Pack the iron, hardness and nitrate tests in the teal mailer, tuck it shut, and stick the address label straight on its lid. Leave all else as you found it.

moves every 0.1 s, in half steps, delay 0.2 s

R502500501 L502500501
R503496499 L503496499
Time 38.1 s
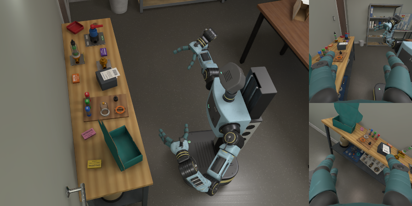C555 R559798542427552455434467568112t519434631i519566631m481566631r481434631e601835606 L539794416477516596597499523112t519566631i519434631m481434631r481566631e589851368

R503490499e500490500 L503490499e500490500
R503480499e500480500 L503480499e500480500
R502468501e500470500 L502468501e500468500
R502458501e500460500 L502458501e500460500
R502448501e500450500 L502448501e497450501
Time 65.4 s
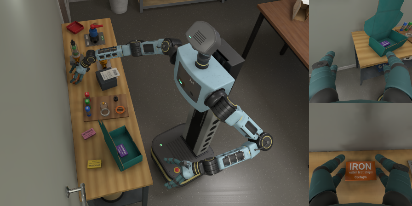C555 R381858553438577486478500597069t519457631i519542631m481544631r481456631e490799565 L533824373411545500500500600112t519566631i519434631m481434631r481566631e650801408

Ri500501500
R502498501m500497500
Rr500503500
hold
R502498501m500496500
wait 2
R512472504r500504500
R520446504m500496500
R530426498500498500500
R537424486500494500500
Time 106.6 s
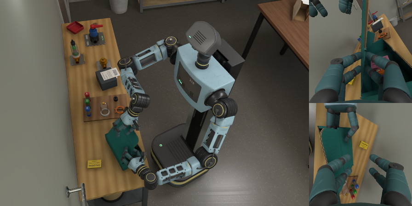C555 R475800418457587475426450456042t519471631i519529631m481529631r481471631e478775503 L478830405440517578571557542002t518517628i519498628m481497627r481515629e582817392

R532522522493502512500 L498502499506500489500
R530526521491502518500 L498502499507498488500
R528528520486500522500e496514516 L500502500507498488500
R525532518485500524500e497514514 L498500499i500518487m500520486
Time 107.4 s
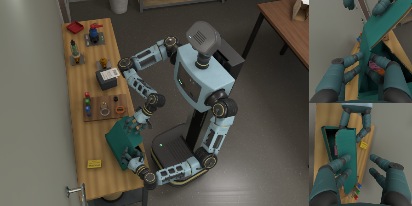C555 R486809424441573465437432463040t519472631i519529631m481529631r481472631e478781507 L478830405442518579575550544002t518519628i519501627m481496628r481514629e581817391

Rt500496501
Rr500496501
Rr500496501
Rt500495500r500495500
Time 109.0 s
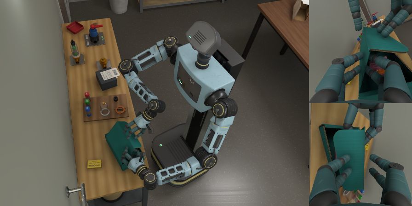C555 R483820422443575467435434462044t518469632i519529631m481529631r481469631e479785508 L478830404441517579573553543002t518519628i519500628m481497627r481514629e581817391

R490502497516500475500t501500500r500501500 L499498502501500498500
R494496499518500471500t500501500r500502500e499486488 L499500502502500496500
R496492500519500469500t500503499i500496499m500496499r500505499 L499500502503500495500
R496492500519500469500t500507498i500491498m500491498r500510498
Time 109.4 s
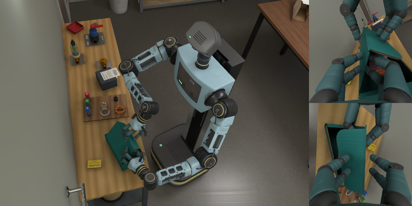C555 R482821422454585473427447457044t519469632i519529631m481529631r481468632e479784506 L478830404441517579573553543002t518519628i519500628m481497627r481514629e581817391

R494492499519500469500t500509498i500488497m500488497r500513497 L501500503502498496500
R495492497518500471500t500506499i500494499m500493499r500510498 L501500503502498496500
R495494497514500474500t500501500i500500501m500500501r500505499 L501502503503500495500
Rt500501501i500499501m500499501r500503500 Lm500522485
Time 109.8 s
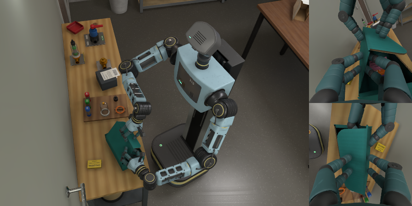C555 R481820421471594484419467452028t519476630i519520629m481520629r481475630e480782503 L478830404441518579574550544002t518519628i519500628m481496628r481514629e581817391

R499498502504500493500t500497501i500504501m500505501r500498501
Rt500495501i500508501m500508501r500493501
Rt500494501r500492502
Rm500506501r500491502
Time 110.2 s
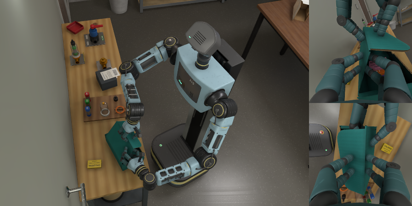C555 R481819421481598489416478451033t519474631i519523630m481523630r481476630e480781501 L478830404442518579575549544002t518519628i519500628m481496628r481513629e581817391

Rr500495501
Rt500498500r500499500 L502500501t500491497i500513491m500517489r500483491
Ri500501500r500502499 L505502498t500497500i500505498m500506497r500494498
L508502493t500501500i500499500m500499500r500501500
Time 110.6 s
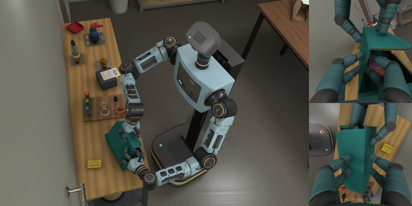C555 R481819421481598489416478451041t518471631i519528631m481529631r481469632e480781501 L478830404442518579575549544003t518519628i519500628m481496628r481513629e581817391

L514502487t500503500i500497500m500497500r500503500
L520500479t500505500i500496500m500496500r500505500
L531500469t500512501i500475501m500481501r500512501
L541498461t501514501i500471500m500477501r500514501
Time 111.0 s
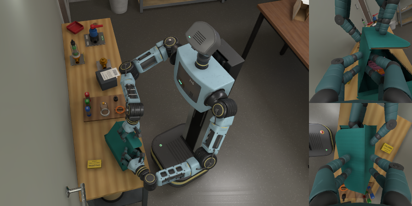C555 R481819421481598489416478451043t519470631i519529631m481529631r481470631e480781501 L479830403442518579575548544009t518522629i519497629m481492629r481516629e582817390

Rt500501500 L549496456t501513501i500477500m500481501
L552494453501498498500t501504501i500491501m500492501r500504501
L543494462503492490500t500496501i500499501m500499501
L527494471508484481500t500491501
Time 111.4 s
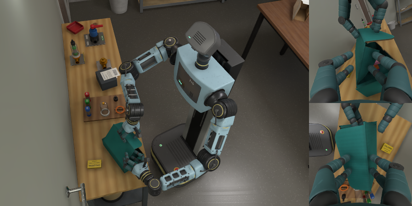C555 R481819421481598489416478450042t518470631i519529631m481530631r481471631e480781501 L486830395442518579575548545050t519537630i519471630m481471630r481529630e587816388

L511494479511478472500
L498492483513474468500
Rt500501500 L486492483514474466500
L479492484514472466500
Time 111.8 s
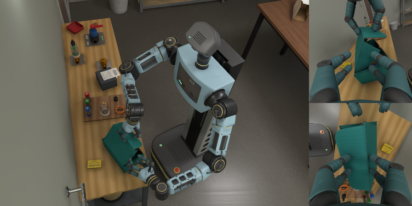C555 R481819421481598489416478450042t518470631i519529631m481530631r481471631e480781501 L490829389436522574576537554042t519529631i519471631m481472631r481528631e593815386

L474494486514472466500
L470492488514472466500
Rt500502500 L467494489514472466500
L465496493514472466500
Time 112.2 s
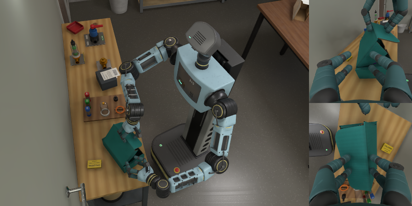C555 R481819421481598489416478450042t518470631i519529631m481530631r481471631e480781501 L486828386430532564570514570041t519528631i519471631m481472631r481528631e594813384

L464496494514472466500
Rt501502500 L465498497514472466500e480478482
L464498499514472466500
L466500500514472466500
